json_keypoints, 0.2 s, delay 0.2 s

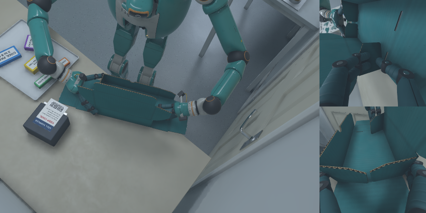R 504 1 882, -8 86 -50, 100 10 1, 126, tips 0 -93 134, 12 76 144, -12 76 145. L 498 240 897, 31 -81 -50, -18 47 -87, 11, tips 0 15 145, 12 -14 146, -12 -11 145. Base. Camera 992 248 1963, -45 0 -89, -34 93 17
{"right": {"points": [514.0, -102.7, 942.6, 431.3, -6.7, 882.0, 576.7, 7.8, 882.8], "thumb": [0.0, -92.8, 134.1], "index": [11.5, 75.7, 144.4], "middle": [-11.5, 76.0, 145.4]}, "left": {"points": [460.8, 336.9, 956.6, 495.6, 247.2, 883.3, 501.1, 232.9, 909.8], "thumb": [0.0, 15.3, 145.4], "index": [11.5, -13.9, 146.4], "middle": [-11.5, -11.1, 145.3]}, "base": [0.0, 0.0, 0.000]}

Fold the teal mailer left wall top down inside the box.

{"right": {"points": [513.4, -101.7, 938.2, 431.2, -5.4, 877.4, 576.3, 8.6, 878.2], "thumb": [0.0, -79.8, 141.0], "index": [11.5, 68.2, 147.2], "middle": [-11.5, 68.0, 148.4]}, "left": {"points": [467.6, 301.1, 955.8, 509.9, 214.7, 882.2, 517.1, 199.9, 911.2], "thumb": [0.0, 15.4, 145.4], "index": [11.5, -14.9, 146.6], "middle": [-11.5, -15.5, 146.9]}}
